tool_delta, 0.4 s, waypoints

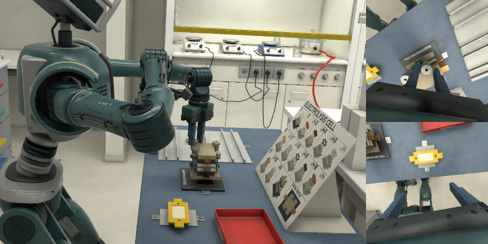R -61 403 1147, -1 100 0, 16 0 -99, 110. L 68 492 1437, -1 100 0, 64 0 77, 33. Base. Camera 619, 2 29 96, 100 -5 0

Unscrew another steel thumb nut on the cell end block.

L500500500499500610500 B500500500
